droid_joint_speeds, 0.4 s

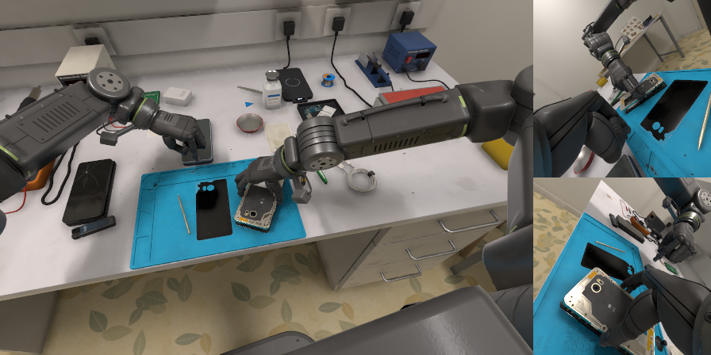R joints 95 54 -114 126 63 -37 27, 428 -100 28, 1 1 -100, 56 83 1, 72, tips 12 -3 104, 20 81 105, 6 81 105, -9 36 47, -18 35 42. L joints 79 22 -85 60 134 -76 -85, 542 16 72, -11 -25 -96, 38 88 -27, 0, tips 17 -37 67, 15 -39 104, 5 -36 62, -8 -34 55, -18 -32 50. Torso joints 594. Base. Head -17 52. Camera 126 -22 497, 58 -18 -79, -29 -96 0

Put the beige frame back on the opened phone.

[-0.07, -0.02, -0.01, -0.04, -0.05, 0.04, 0.01, 0.29, 0.000, 0.000, 0.000, 0.000, 0.000, 0.000, 0.000, 0.000, 0.000, 0.000, 0.000, 0.000, 0.000, 0.000, 0.000, 0.00, 0.00, 0.00, 0.00, 0.00, 0.00, 0.00, 1.00, 0.000, 0.000, 0.000, 0.000, 0.000, 0.000, 0.000, 0.000, 0.000, 0.000, 0.000, 0.000, 0.000, 0.000, 0.000, 0.000, 0.000, 0.000, 0.000, 0.00, 0.00]
